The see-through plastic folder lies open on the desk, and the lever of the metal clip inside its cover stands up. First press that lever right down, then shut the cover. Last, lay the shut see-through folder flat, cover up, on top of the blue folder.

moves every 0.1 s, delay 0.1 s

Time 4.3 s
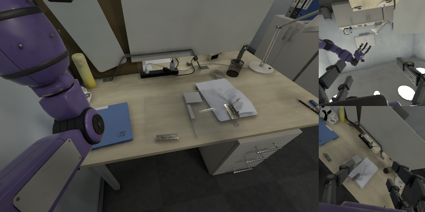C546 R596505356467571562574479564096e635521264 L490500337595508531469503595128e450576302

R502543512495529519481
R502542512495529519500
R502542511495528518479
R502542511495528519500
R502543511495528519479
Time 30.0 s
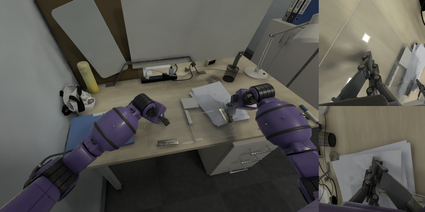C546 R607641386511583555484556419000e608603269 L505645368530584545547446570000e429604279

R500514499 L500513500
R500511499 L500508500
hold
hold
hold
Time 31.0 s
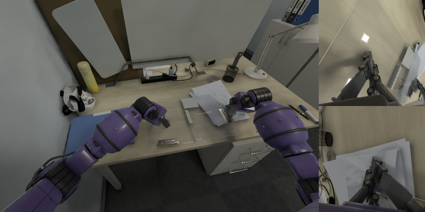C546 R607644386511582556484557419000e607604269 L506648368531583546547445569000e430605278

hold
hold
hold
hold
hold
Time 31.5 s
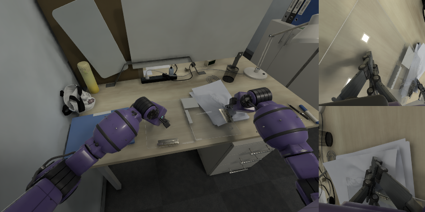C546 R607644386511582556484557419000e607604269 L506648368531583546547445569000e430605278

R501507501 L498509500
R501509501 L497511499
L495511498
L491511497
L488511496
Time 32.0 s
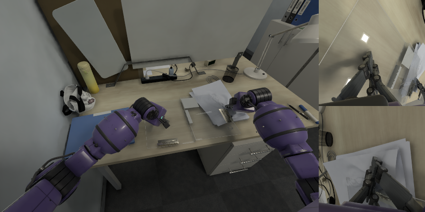C546 R607644387511582556484557420000e607604269 L505648368532583546547444568000e430606278

R501509500 L486511496
L485511496
L484511495e488500494
L482511495e487499494
L482511495
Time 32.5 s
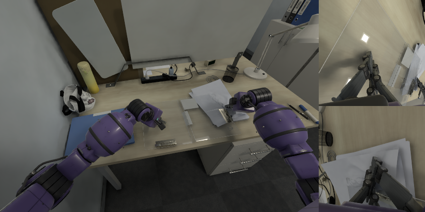C546 R607644387510582556484557420000e607604269 L500648366532583546547444568000e425606276

L483511496
L485511497
L485511496
L485511496
L488511498
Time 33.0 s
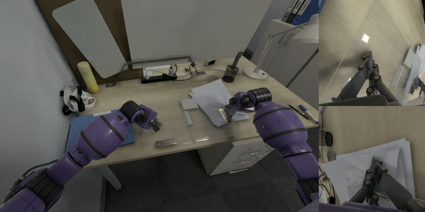C546 R607644387511582556484557420000e607604269 L495648364532582546547443568000e420606273

hold
hold
L494511499
hold
L495511499498499501500
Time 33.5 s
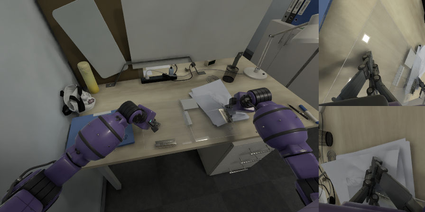C546 R607644387511582556484557420000e607604269 L493648364532582546547443568000e419606272

hold
hold
hold
hold
hold
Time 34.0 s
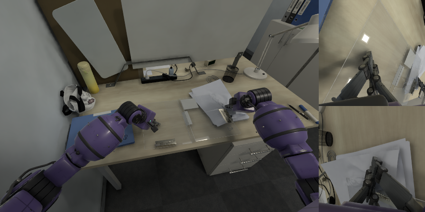C546 R607644387511582556484557420000e607604269 L493648364533582547547443568000e419606271

hold
hold
hold
hold
hold
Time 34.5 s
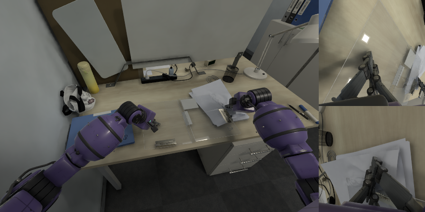C546 R607644387511582556484557420000e607604269 L493648364532582547547443568000e419606271

hold
hold
hold
hold
hold
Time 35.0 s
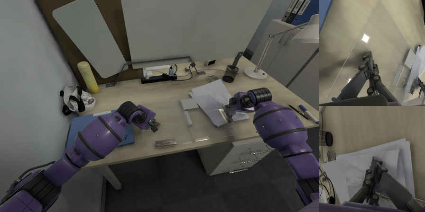C546 R607644387511582556484557420000e607604269 L493648364532582547547443568000e419606271

hold
hold
hold
hold
hold
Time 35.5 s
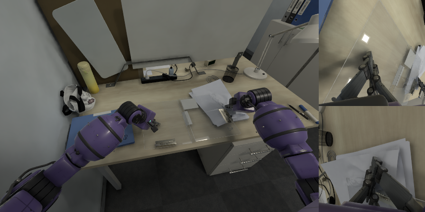C546 R607644387511582556484557420000e607604269 L493648364532582547547443568000e419606271

hold
hold
hold
hold
hold
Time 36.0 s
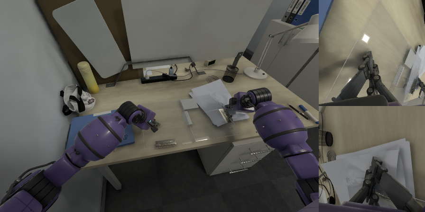C546 R607644387511582556484557420000e607604269 L493648364532582547547443568000e419606271

hold
hold
hold
hold
hold
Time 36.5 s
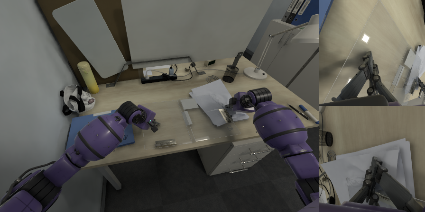C546 R607644387511582556484557420000e607604269 L493648364532582547547443568000e419606271

hold
hold
hold
hold
hold
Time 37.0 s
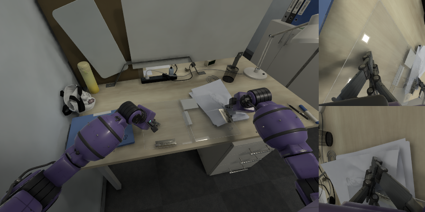C546 R607644387511582556484557420000e607604269 L493648364532582547547443568000e419606271

hold
hold
hold
hold
hold
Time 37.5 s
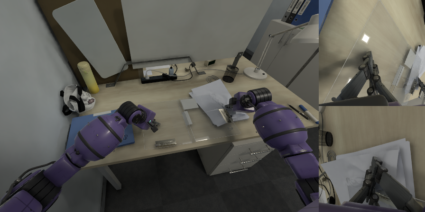C546 R607644387511582556484557420000e607604269 L493648364532582547547443568000e419606271

hold
hold
hold
hold
hold
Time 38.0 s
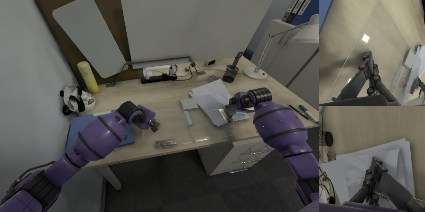C546 R607644387511582556484557420000e607604269 L493648364532582547547443568000e419606271

hold
hold
hold
hold
hold
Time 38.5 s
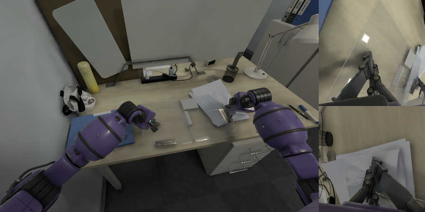C546 R607644387511582556484557420000e607604269 L493648364532582547547443568000e419606271

hold
hold
hold
hold
hold
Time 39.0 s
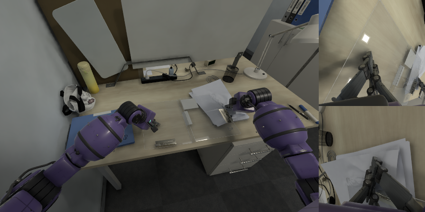C546 R607644387511582556484557420000e607604269 L493648364532582547547443568000e419606271

hold
hold
hold
hold
hold
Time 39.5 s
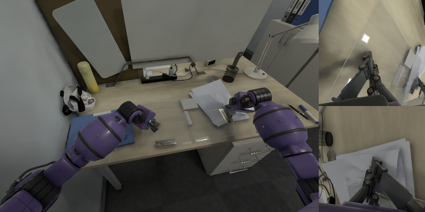C546 R607644387511582556484557420000e607604269 L493648364532582547547443568000e419606271

hold
hold
hold
hold
hold
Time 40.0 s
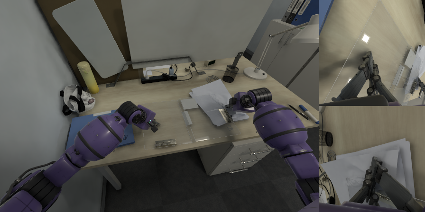C546 R607644387511582556484557420000e607604269 L493648364532582547547443568000e419606271

hold
hold
hold
hold
hold
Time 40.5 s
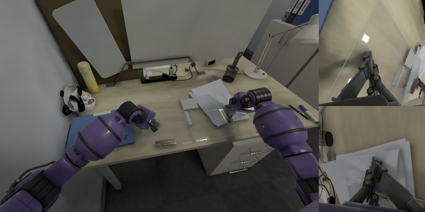C546 R607644387511582556484557420000e607604269 L493648364532582547547443568000e419606271

hold
hold
hold
hold
hold
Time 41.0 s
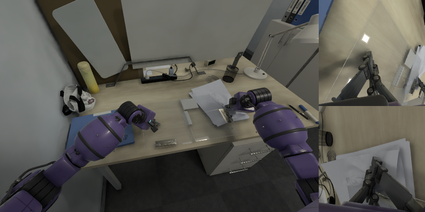C546 R607644387511582556484557420000e607604269 L493648364532582547547443568000e419606271

hold
hold
hold
hold
hold
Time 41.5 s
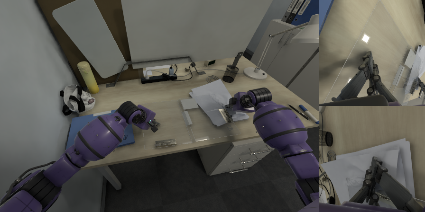C546 R607644387511582556484557420000e607604269 L493648364532582547547443568000e419606271

hold
hold
hold
hold
hold
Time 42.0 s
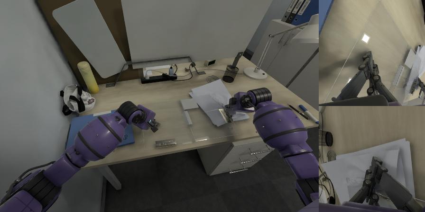C546 R607644387511582556484557420000e607604269 L493648364532582547547443568000e419606271

hold
hold
hold
hold
hold
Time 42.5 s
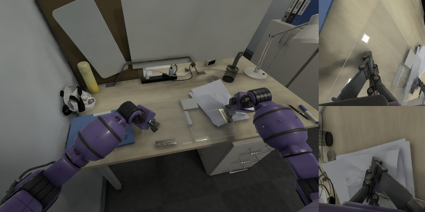C546 R607644387511582556484557420000e607604269 L493648364532582547547443568000e419606271

hold
hold
hold
hold
hold
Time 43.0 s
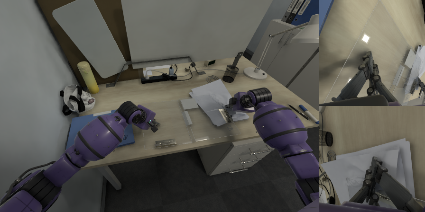C546 R607644387511582556484557420000e607604269 L493648364532582547547443568000e419606271

hold
L502493499498499502516
L510477496499501503500
L524468489508511506500e498492508
L532474478517521511500e493493503
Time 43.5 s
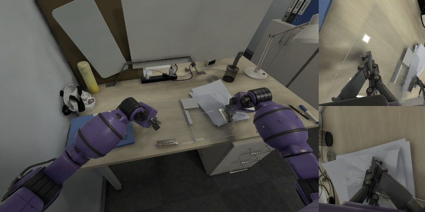C546 R607644386511582556484557419000e607604269 L496641362531583547550444566000e420605273

L535482473523527515500
L536488473525529518500
L537489473526529521500
L536488474526527522500
L535489476526525523500e508493513
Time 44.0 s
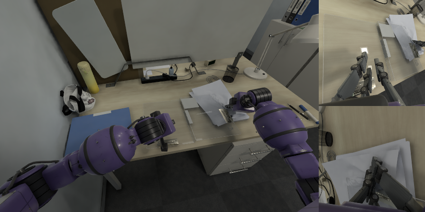C546 R607644386511582556484557419000e607604269 L515632347534568565588452504016e417603274

L535490478526524525500e514492518
L535491479527522527500e521493519
L534494481527519528500e526492520
L534497483526517529500e532491521
L533501486525515531500e537492521
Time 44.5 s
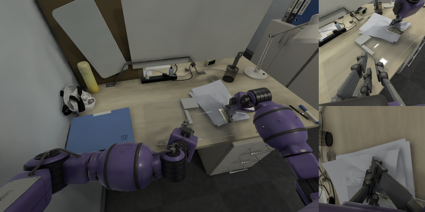C546 R607644387511582556484557419000e607604269 L534627335535548581589512455016e427600283

L532507487525514533500e542493518
L532511489525512533500e546493515
L532517490525509534500e551495510
L531523491525507535500e555498504
L530528492524505536500e557502496
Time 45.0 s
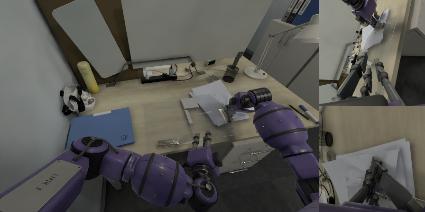C546 R607644386511582556484557419000e607604269 L551632328530525592547580462016e451596292

L529530493522503535500e556505488
L523525495518502527500e545505485
L516518496512501519500
L507510499505500510500
L502504500
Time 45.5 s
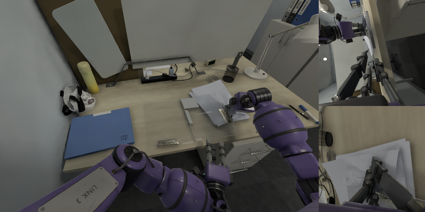C546 R607644386511582556484557419000e607604269 L564644325526506596499600494016e477598286

hold
hold
L501501501
hold
L501502501
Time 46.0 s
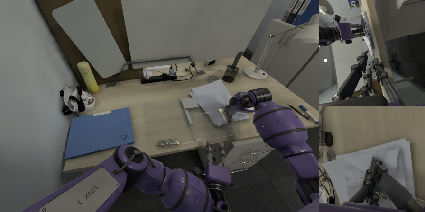C546 R607644386511582556484557419000e607604269 L563645325526507596498600493016e478598286

L501503502
hold
L501501501
hold
hold
hold
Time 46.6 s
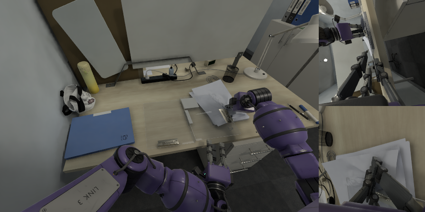C546 R607644386511582556484557419000e607604269 L564645325526507596499600493016e478598285

hold
hold
hold
hold
hold
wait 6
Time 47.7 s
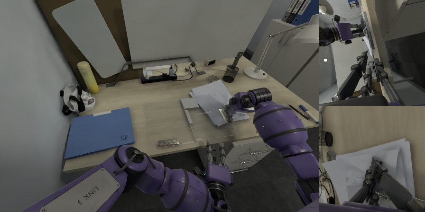C546 R607644386511582556484557419000e607604269 L564645325526507596499600493016e478598285

hold
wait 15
L502502509
L504503518
L506502523501500500500
L507501523502500500500
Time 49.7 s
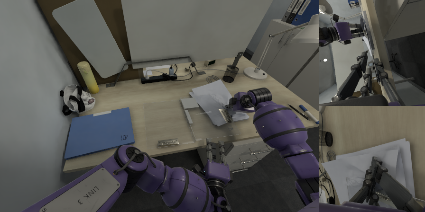C546 R607644386511582556484557419000e607604269 L564646329526507596499600493016e479598286

L506501521504500499500
L504501517505500498500
L502502509503501499500
hold
hold
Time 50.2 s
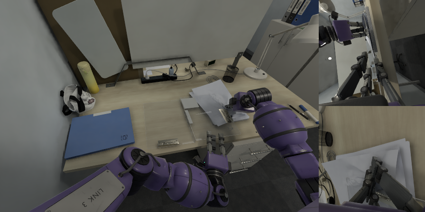C546 R607644387511582556484557419000e607604269 L567646338526500597500600500015e482598284

L500502502500500500485
hold
hold
hold
hold
hold
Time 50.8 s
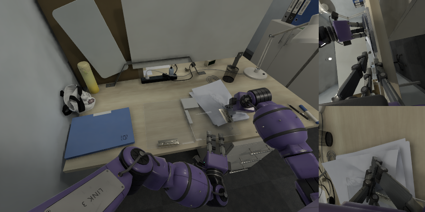C546 R607644387511582556484557419000e607604269 L567646338526500596500600500009e482598284

hold
hold
hold
L499501498
L496501496e499499502
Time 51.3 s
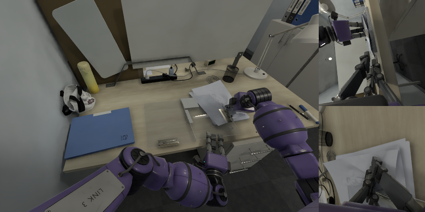C546 R607644386511582556484557419000e607604269 L567646338526500596500600500001e482598284

L494501493
L491501490500499500500
L489502488
L489502487
L489502488
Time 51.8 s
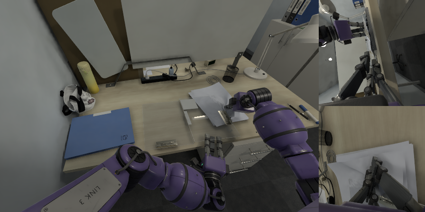C546 R606644386510582556484557419000e607604269 L564646334528500596500600500001e479597286

L489502488
L490502488
L491502490
L493502493
hold
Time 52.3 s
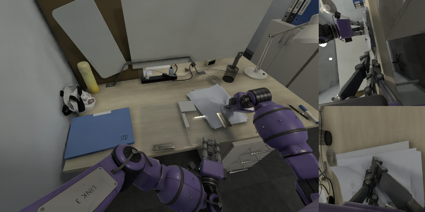C546 R606644386510583556484556419000e607604269 L561646331528500596500600500001e476598286

hold
hold
hold
hold
hold
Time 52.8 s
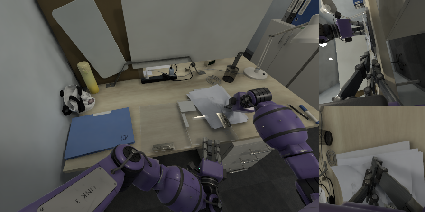C546 R606644386510583556484556419000e607604269 L561646331528500596500600500001e476598286

hold
hold
hold
hold
hold
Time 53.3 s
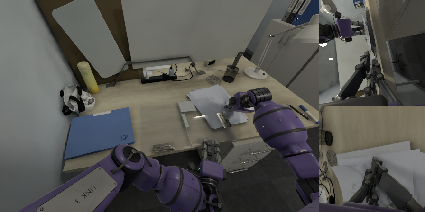C546 R606644386510582556484557419000e607604269 L561646330528500596500600500001e476598286

hold
hold
hold
hold
hold
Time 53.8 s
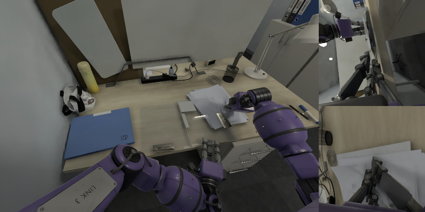C546 R606644386510582556484557419000e607604269 L561646330528500596500600500001e476598286

hold
hold
hold
hold
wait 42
R504506499 L499502501
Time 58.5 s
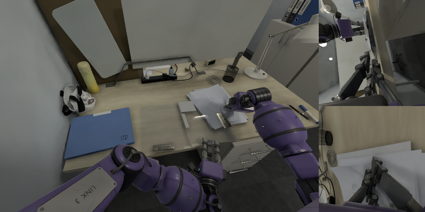C546 R606644387510582556484557419000e607604269 L560646330528500596500600500001e476598286

R505504499 L502502504
R506502502 L505501507
R508502506 L507500510
R509501509 L509500512
R509501509 L509500512
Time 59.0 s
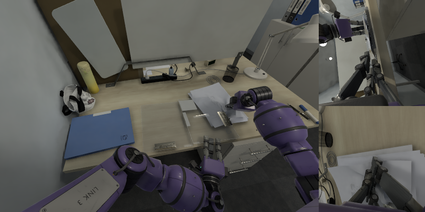C546 R608644388511583555483556419000e607603270 L563646333527500596500600500001e478598285

R508502509 L509500511e511497499
R507501508 L508500509e510496500
R505499505 L506500507
R503495504 L504501505
R501484506502500499500
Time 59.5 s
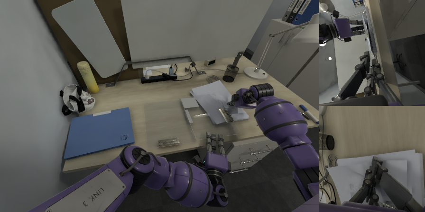C546 R612644392511583555484556419000e606601274 L567646338526500597501600500001e482597284

R497475510504500499500
R490479517505500499500
R482489522505500499500 L500500500
R479494524505500499500
R479494525506500499500
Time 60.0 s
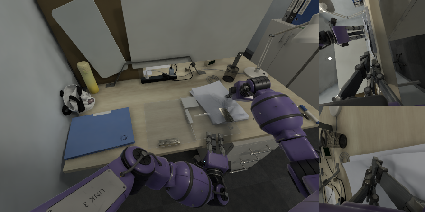C546 R607635400512578561485562423000e605600278 L567646338526500597501600500001e483597284

R480498524506500499500
R480502524505500499500e487498515
R482504525505500499500e491494516
R483505525505500499500e488496516
R484511527505500499500e484496518
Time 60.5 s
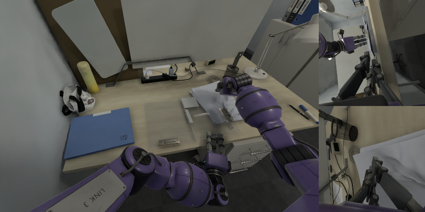C546 R596635414514572568486570430000e597599287 L567646338526500597501600500001e483597284

R487515528505500499500e485492520
R493518518e490495513
R499518505
R501517499
R501515499
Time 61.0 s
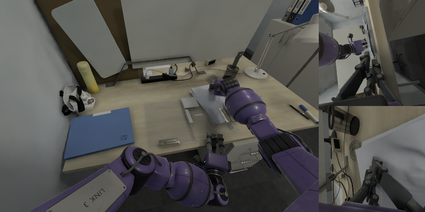C546 R592643423515568572486573433000e590597295 L567646338526500597501600500001e483597284

R500509500 L500500500
hold
hold
hold
hold
R500508500
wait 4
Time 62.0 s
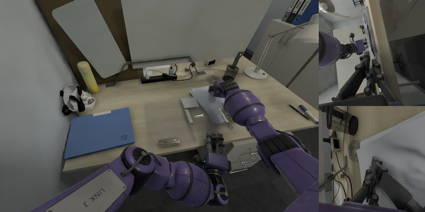C546 R592645424515567573487574434000e590598295 L567646339526500597501600500001e483597284

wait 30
L500501498
L501501495
L501501494
R501508500 L502501492
L502501491
R500501501500500500500 L500501501500500500500
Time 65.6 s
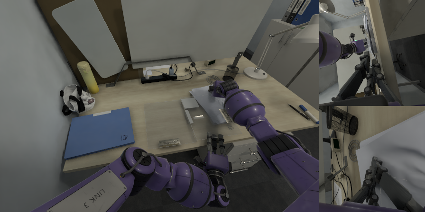C546 R592645423515567572487574434000e590598295 L568646337525500597501600500001e483598284

hold
hold
hold
hold
hold
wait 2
